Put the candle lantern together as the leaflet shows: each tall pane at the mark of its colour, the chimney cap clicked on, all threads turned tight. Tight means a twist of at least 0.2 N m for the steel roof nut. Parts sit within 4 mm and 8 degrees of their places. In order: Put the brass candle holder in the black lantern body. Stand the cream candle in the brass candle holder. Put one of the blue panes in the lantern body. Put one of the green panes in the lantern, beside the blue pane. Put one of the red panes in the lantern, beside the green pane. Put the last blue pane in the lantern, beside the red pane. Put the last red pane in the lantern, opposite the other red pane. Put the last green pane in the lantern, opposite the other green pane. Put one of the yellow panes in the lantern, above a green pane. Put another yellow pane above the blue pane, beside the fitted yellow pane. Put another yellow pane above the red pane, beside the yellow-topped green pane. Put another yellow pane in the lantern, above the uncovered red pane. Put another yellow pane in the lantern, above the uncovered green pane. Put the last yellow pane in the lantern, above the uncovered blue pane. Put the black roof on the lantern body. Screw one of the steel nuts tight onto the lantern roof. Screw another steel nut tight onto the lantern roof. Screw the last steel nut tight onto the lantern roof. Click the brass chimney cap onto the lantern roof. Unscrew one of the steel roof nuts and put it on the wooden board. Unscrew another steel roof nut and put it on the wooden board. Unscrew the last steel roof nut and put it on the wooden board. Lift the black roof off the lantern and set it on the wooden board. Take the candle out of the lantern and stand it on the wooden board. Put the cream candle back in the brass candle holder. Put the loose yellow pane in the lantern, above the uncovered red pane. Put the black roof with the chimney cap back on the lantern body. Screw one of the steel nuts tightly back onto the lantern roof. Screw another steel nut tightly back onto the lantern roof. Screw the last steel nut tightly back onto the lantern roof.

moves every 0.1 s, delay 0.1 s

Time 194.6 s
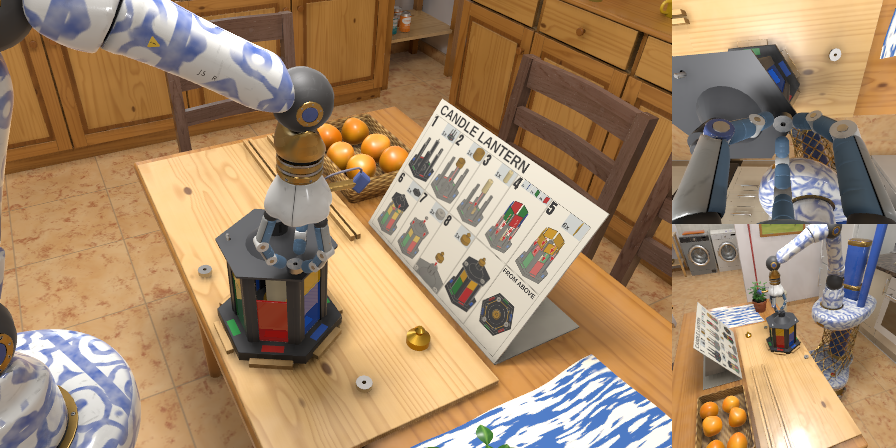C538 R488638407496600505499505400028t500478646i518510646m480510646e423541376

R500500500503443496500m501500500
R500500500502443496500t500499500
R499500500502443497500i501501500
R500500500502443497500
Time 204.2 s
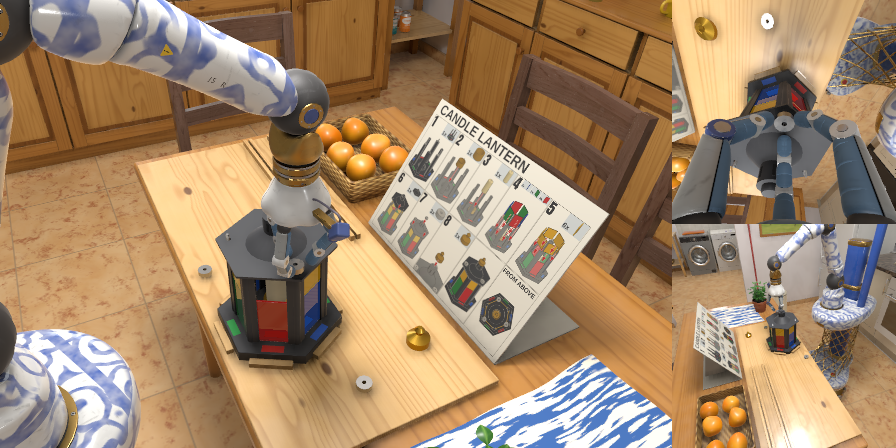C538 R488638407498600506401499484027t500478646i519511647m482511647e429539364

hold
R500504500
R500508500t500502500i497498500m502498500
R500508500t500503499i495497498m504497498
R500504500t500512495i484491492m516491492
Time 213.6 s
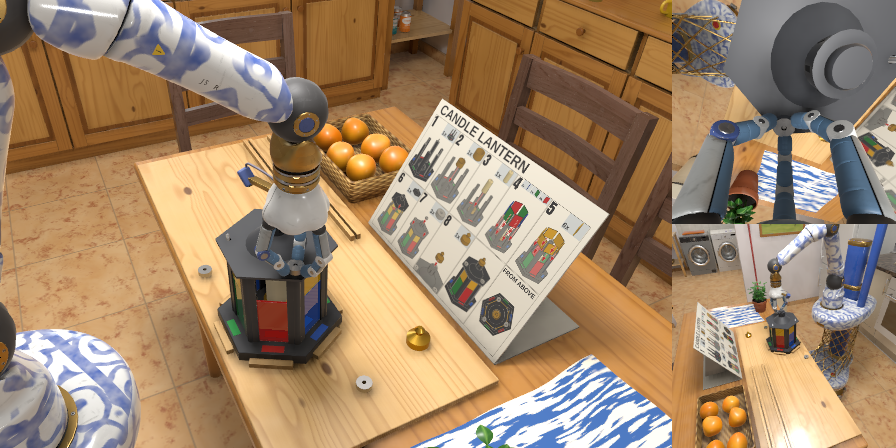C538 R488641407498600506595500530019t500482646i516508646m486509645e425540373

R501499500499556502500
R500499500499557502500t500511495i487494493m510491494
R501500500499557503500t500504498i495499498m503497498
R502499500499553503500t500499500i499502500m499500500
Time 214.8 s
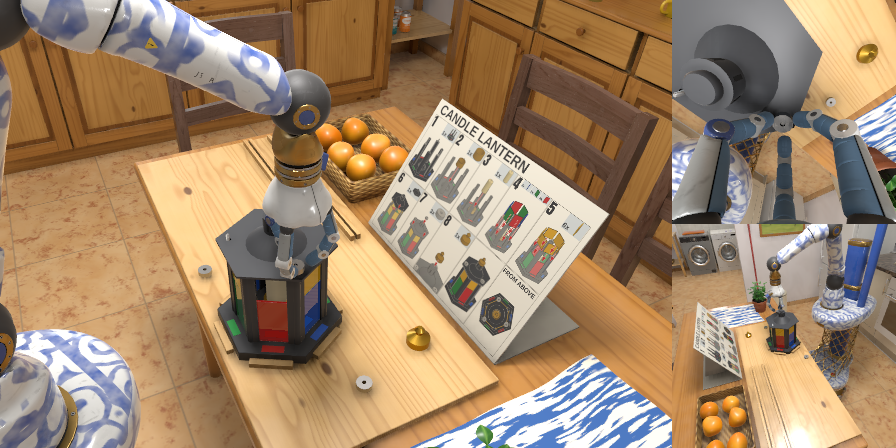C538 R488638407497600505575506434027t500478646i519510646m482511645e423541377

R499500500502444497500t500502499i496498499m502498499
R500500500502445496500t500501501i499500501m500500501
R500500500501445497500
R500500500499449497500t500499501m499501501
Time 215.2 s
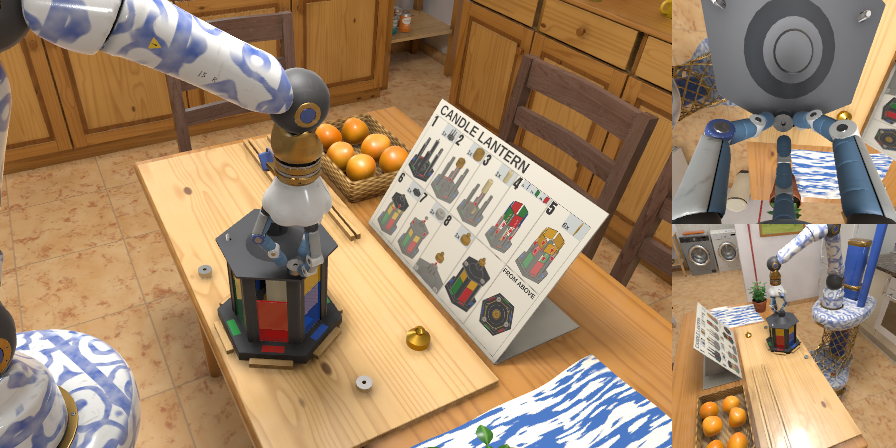C538 R488638408498600505599501513025t500479646i517510646m482510646e424540373

R500500501498468498500
hold
hold
hold
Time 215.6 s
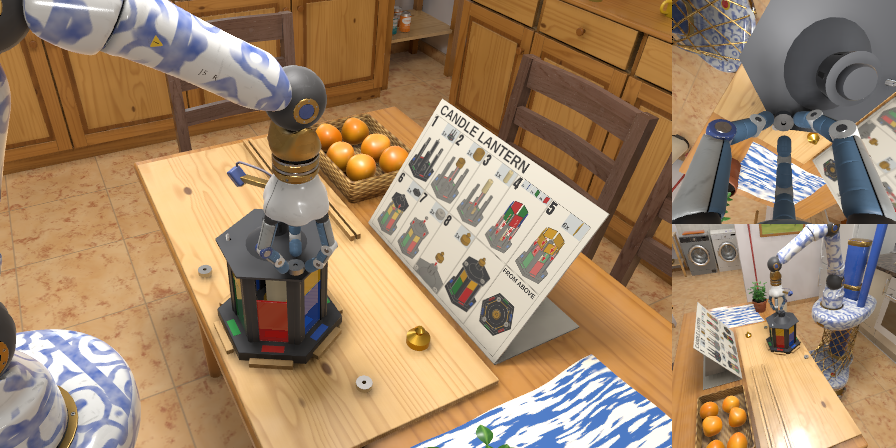C538 R488638408499600502581499559027t500478647i518511647m481511647e425540372

hold
R499503500
R498506500t500504500i497498500m502498500
R499506500t500504498i495497498m504497498
R500504500t500513494i484491491m516491492
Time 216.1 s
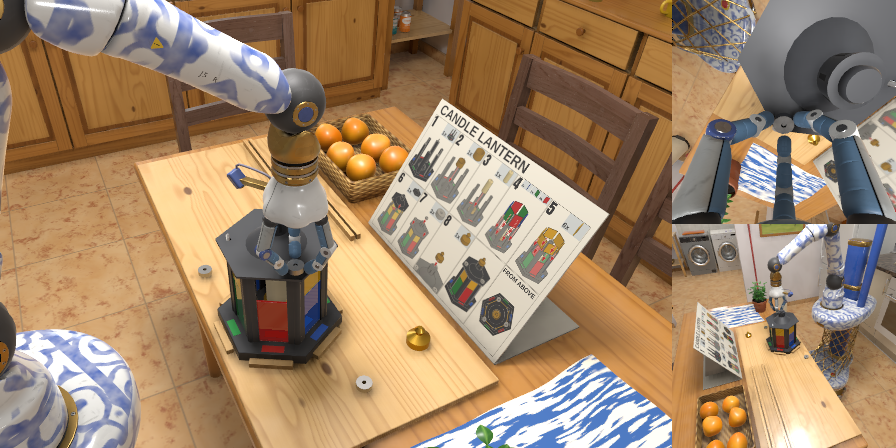C538 R488639408499600502581499559027t500479647i518511647m482511647e425540373

Rt500501500i498499500m501499500
Rt500508497i490494495m509494496
Rt500516493i480488489m519489489
R500501499500501500500t500523488i472484481m527484482
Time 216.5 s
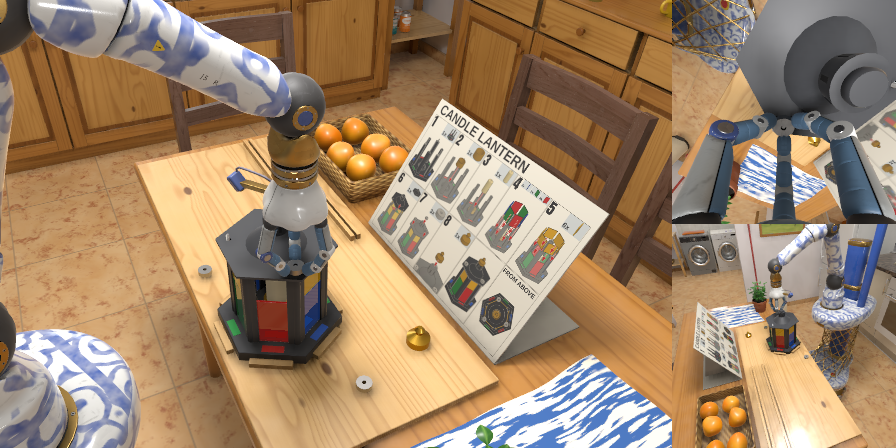C538 R488640408499600502581499559020t500482646i515509646m484509646e425540373

R500501499500507500500t500517492i480487487m520488488
R500500499500513500500t500514493i483488489m516489490
R500500500500516500500t500515493i482488489m516488490
R500500500500517501500t500515492i480489488m516486489
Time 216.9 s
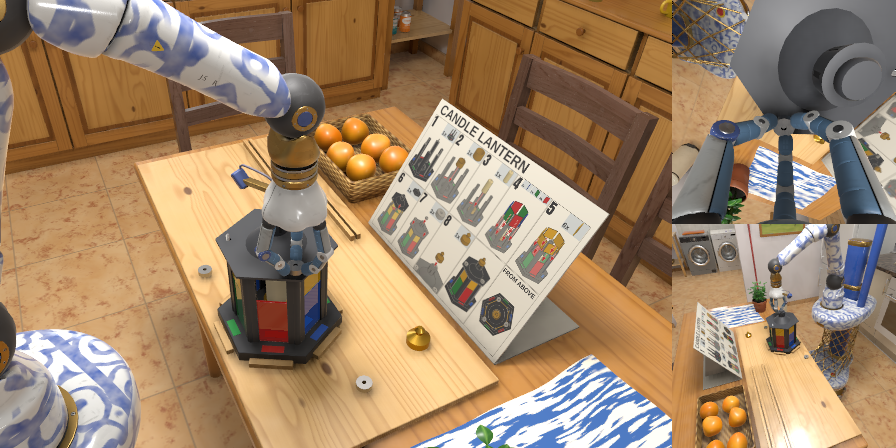C538 R488640408499600503588499547019t500483646i516508646m486511645e425540373

R500500500500517501500
R499500500500517500500i479492488m514485490
R499500500500517500500t500515493i479493489m512484491
R500500500500516500500
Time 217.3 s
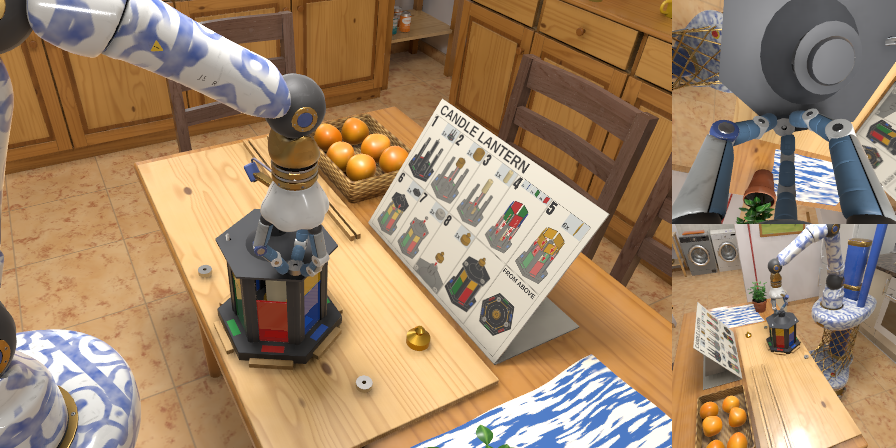C538 R488640407499600503597500523019t500482646i517506646m488513645e425540374

R500500501500512500500i478494488m511481490
R500500501500508500500
R500500501500507500500i477496489m510480491
R500500501500506500500
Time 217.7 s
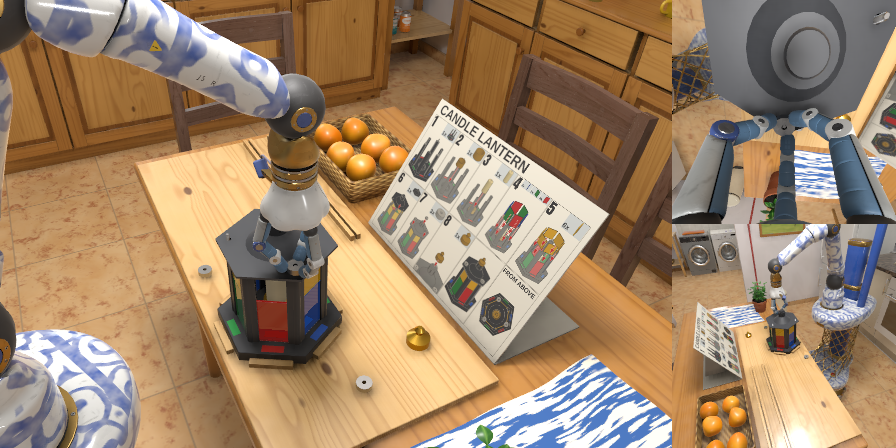C538 R488640407499600503600501507019t500482646i517505646m488512645e424540374

R500500500500506500500i477498489m509480490
R501500500500506500500m514488491
R501500500500506500500t501513493i478498490m515491491
R501500500500506500500
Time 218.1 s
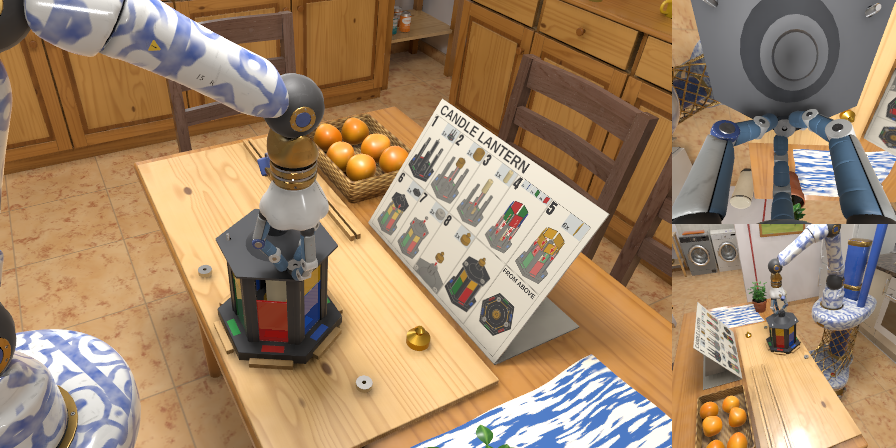C538 R488641408499600503600501499019t500483646i516506646m483505646e424540375

R501500499500506500500t501512494i480499491
R501500499500506500500t501513494i479499490m517489490
R501500499500506500500t501513493i478499489m518488489
R501500499500507500500i477499489
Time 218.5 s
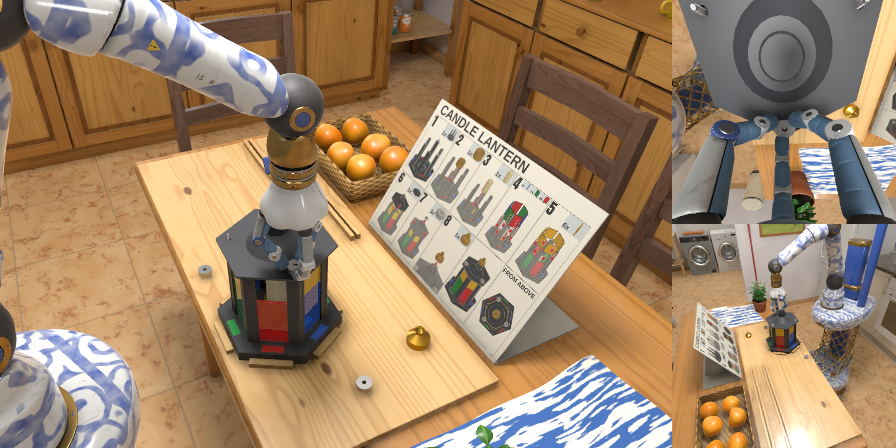C538 R488641408499600503600501490019t500484645i516505646m483507646e424540375

R501500499500511500500m518488489e498502505
R501500499500514500500
R501500499499512500500t501514493i476500488m519486488
R501500499499508500500i475500488m520485487
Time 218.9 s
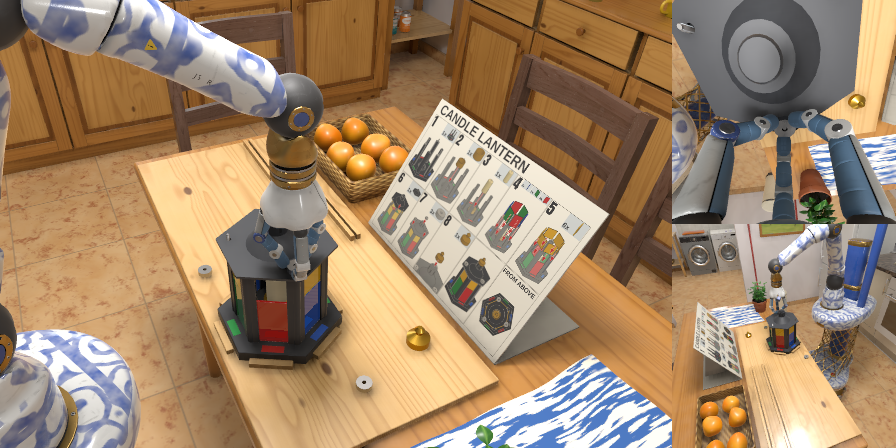C538 R488640408499600503597501474018t500484645i516505645m484509646e423541376

R501500499500506500500i474501487m519484486
R501500499500506500500m519483487
R501501499500507500500i473502487m518483487
R501501498500507500500i474503488
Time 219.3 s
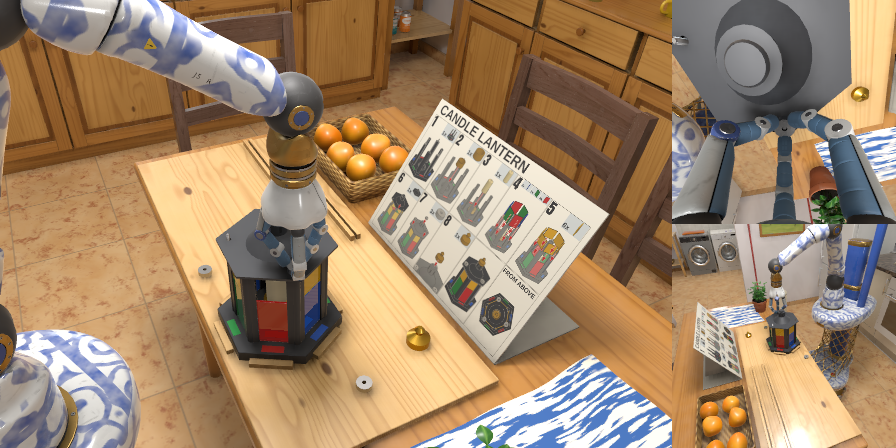C538 R488640408499600503594501466018t500485645i515505644m484510646e423541377

R501502498500506501500i476503490m521481485
R499504499499506501500t500511494i487485490m519489489
R499504500499506500500
R500504500500505500500t500510495i501488498m515491491
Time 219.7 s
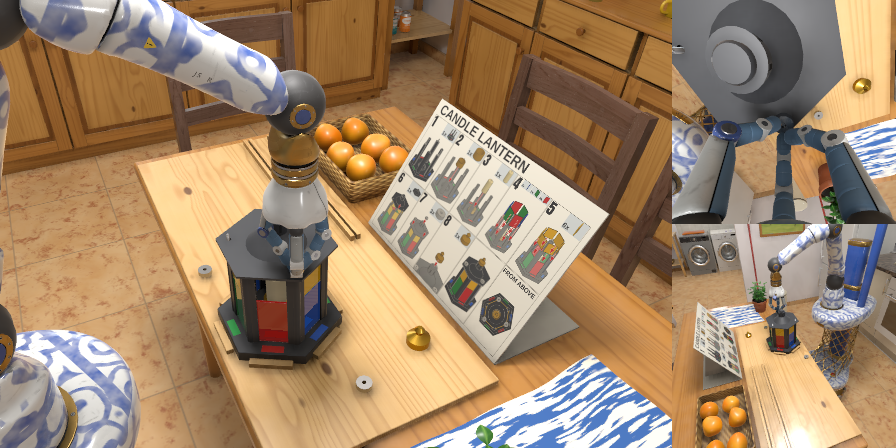C538 R488639407499600503590502457007t500488644i498507639m487507644e422541377

R500504501500505500500t500508497i500496500m513492493
R501504501500506500500t500506497i503501502m510492494
R501504501500510500500t500504498i504501503m508493495
R501504501500514500500t500502499i506502504m506494497
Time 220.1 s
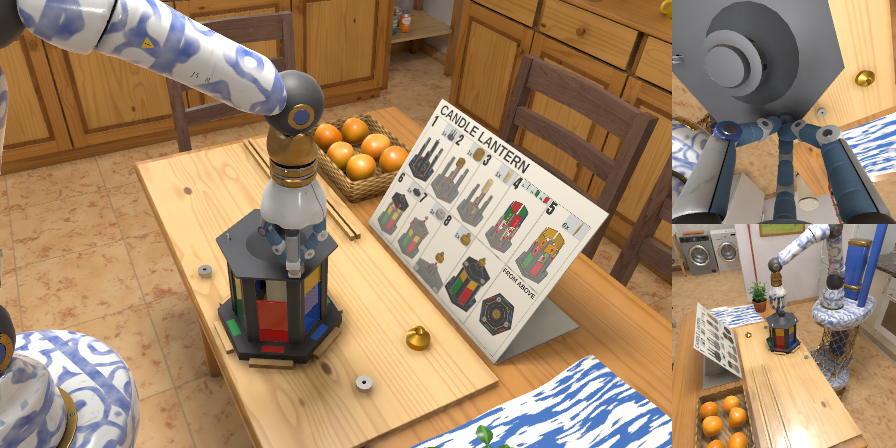C538 R488639407499600503586502448002t500488644i500501638m490509644e422541377

R501504502500510500500t500501500i506503504m503495498
R502504502i506503503
Rm502496498
Rm502496499
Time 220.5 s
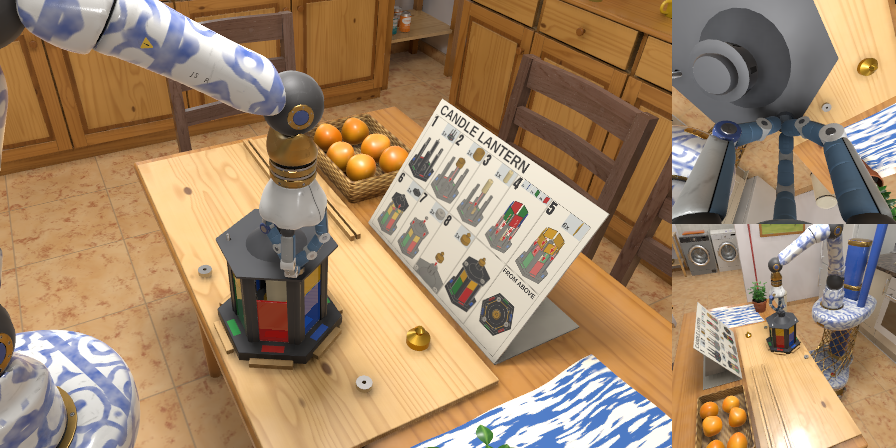C538 R487639407499600503579503439005t500488643i505503641m490509644e422541378

R501500501500500500500
hold
Rt500501500
hold
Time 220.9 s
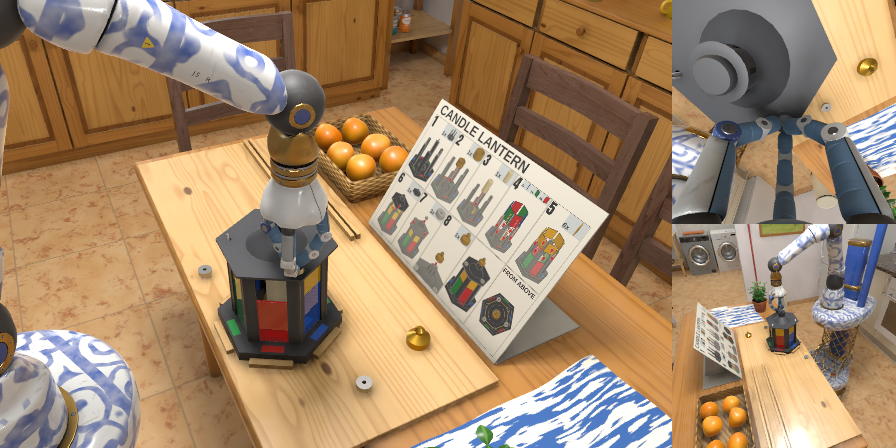C538 R488639407499600503579503439007t500487644i507504642m489508644e422541377

R500500500
hold
Rm503497498
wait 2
R501502501t500499500i502501501m501498499
R501504501t500495501i507504503m497501500
R501505501t500491502i512507504m492503502
Rt500489503i513508505m491504503
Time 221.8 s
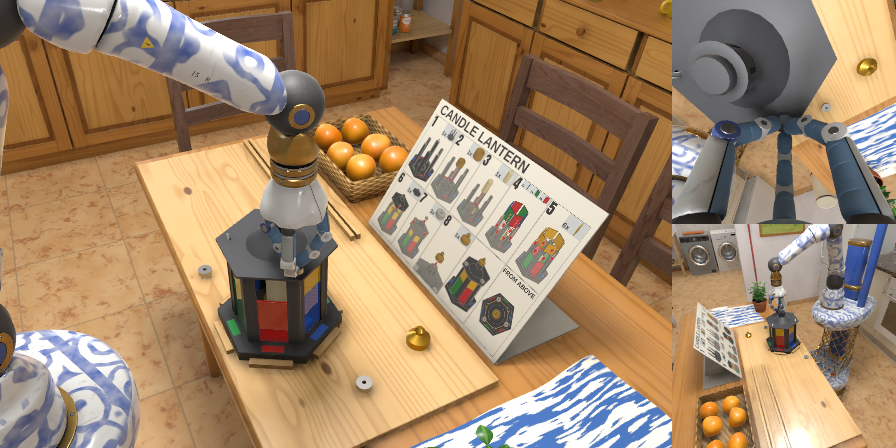C538 R488639407499600503579503439008t500487643i507504642m489507644e422541378

Rt500488504i515509506m491505503
Ri517509507m496502501
Rt500499500i520510508
Ri521511509
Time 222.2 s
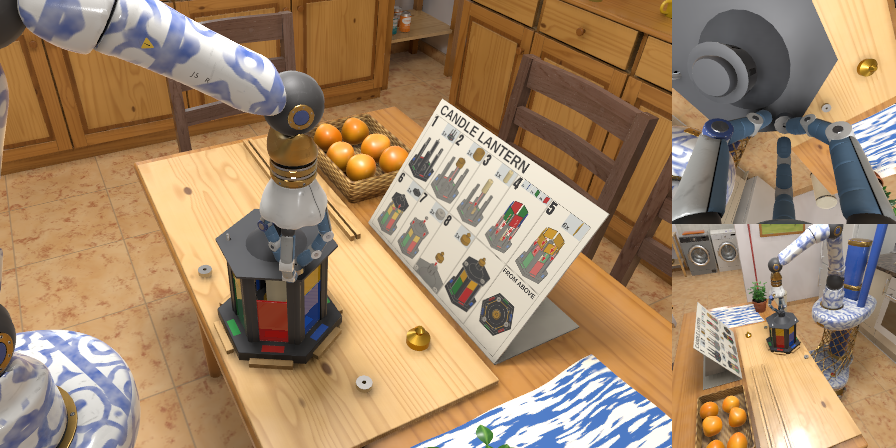C538 R488640407499600503579503439024t500475647i510506641m480512647e422541378

Ri523512509
Ri524513509
R501503501i525513509
R502500501i526514509
R501499501500485500500i513507504
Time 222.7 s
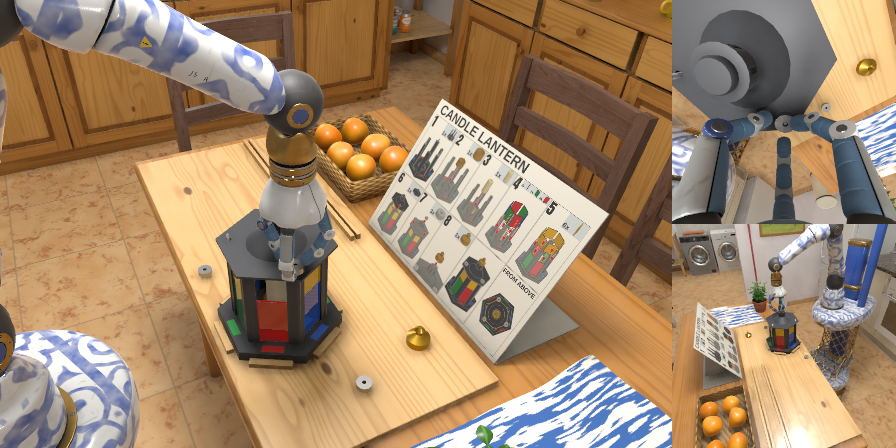C538 R488639407499600503579503439031t500476646i520512646m480512647e422541377

R498495501501462500500i492496498
R497496501501448499500i486492496
R499498501502444499500i490495496
R500499500501444498500i494497498
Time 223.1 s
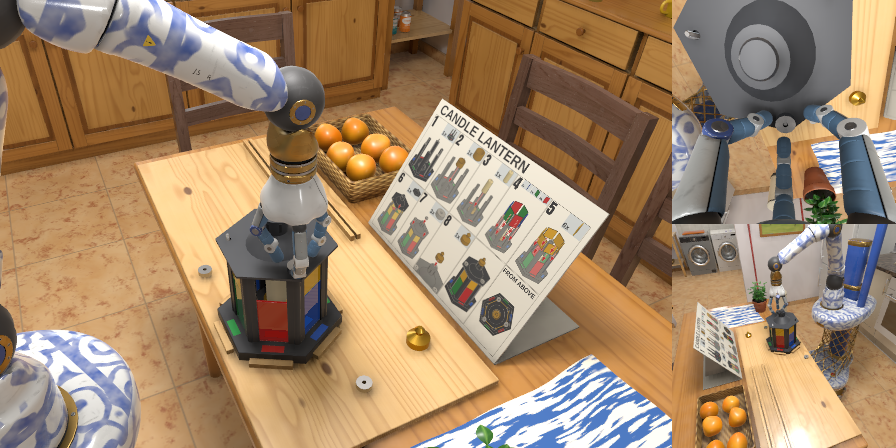C538 R487638408499600503599502483037t500476646i527516649m480512647e423540375

R500500500500444497500t500505498i491495496m507496497
R500500500499459498500t500502500i497498500m502499500
R500500500500482499500t500504499i495497498m505497498
Rt500510496i488493494m512493494
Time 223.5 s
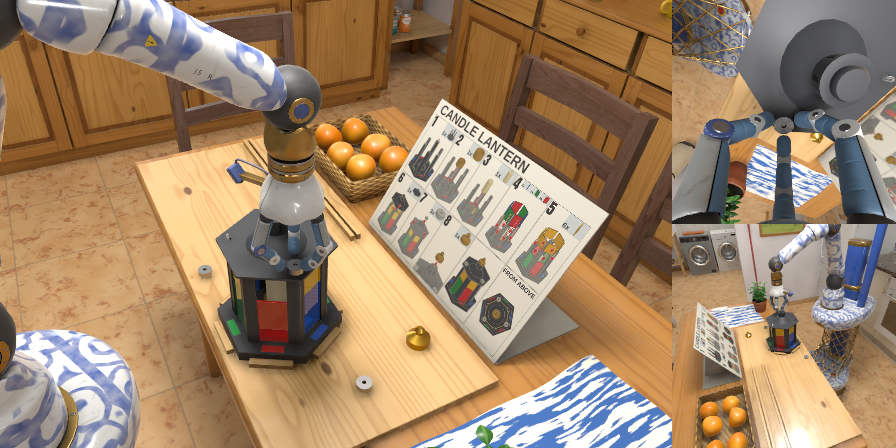C538 R487638408500600503582499557025t500479645i518511645m483509645e424539372

R500500500500500500500t500501499i498499499m502499499
R500500500t500497502i503502503m495503503
Ri507504504
hold
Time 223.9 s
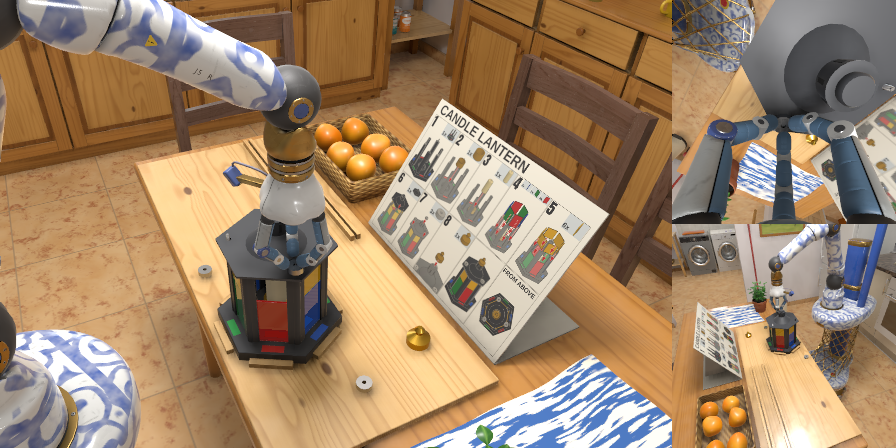C538 R487638408500600503580498560017t500482645i514508644m487507644e424539371

hold
R501504499
R502507498t500503500i498499501m503498500
R501506498t500504499i497498499m505498498
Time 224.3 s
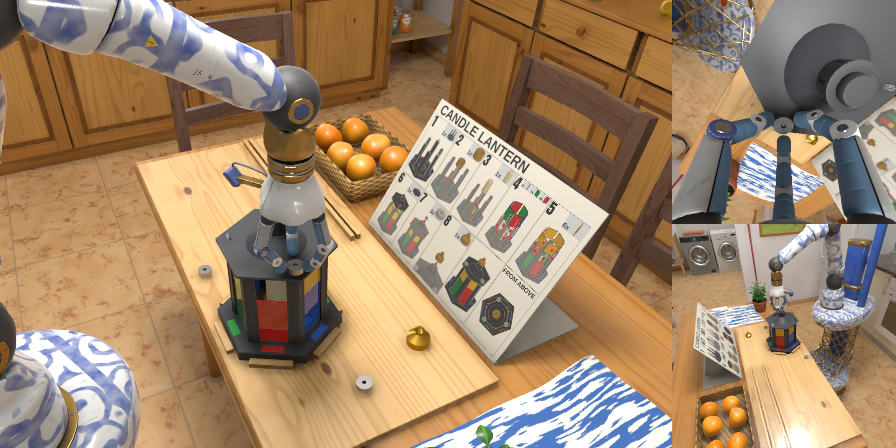C538 R487639408500600503580498559027t500479647i519511646m481511647e424539372

R500504499t500513495i485491493m516491492
R500502500t500503499i496497498m505497498
R500501500t500508496i488493494m512493494
Rt500514493i480490489m520489489
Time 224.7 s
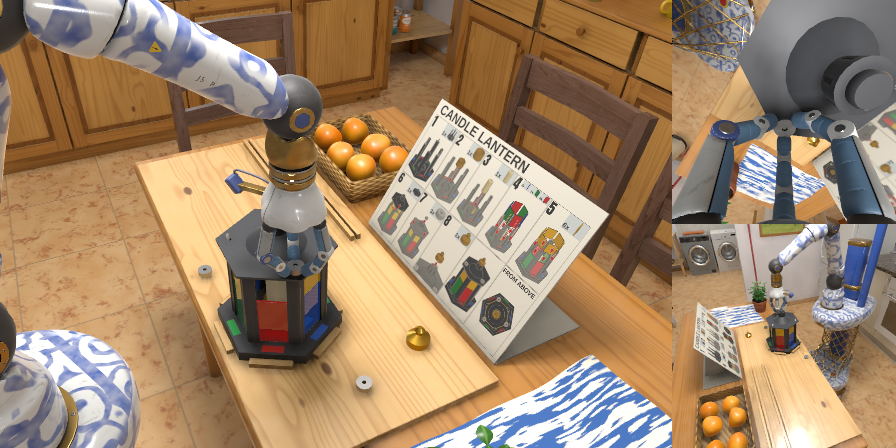C538 R488641407500600503580498559021t500483646i517509646m484509646e425540372

R500501500500501500500t500517492i478488487m522487487
R500501500500507500500t500516492i478489487m522487486
R500500500500514500500
R500500500500517501500t500515492i478491488m520487487
R500500500500517501500i478493488
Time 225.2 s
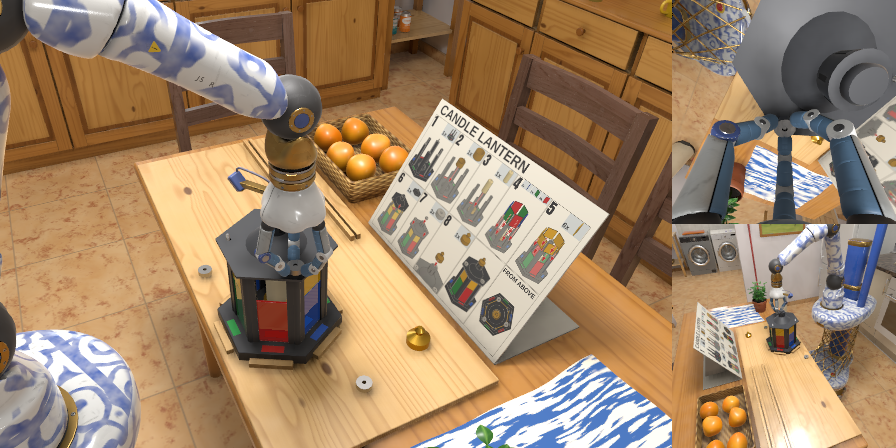C538 R488641407500600503586498551019t500484645i517507646m486510646e425540373

R500500500500517500500t500514493m518485488
R500500500500517500500i476495488m517484488
R500500500500517501500
R500500500500516501500i476496488m515481488
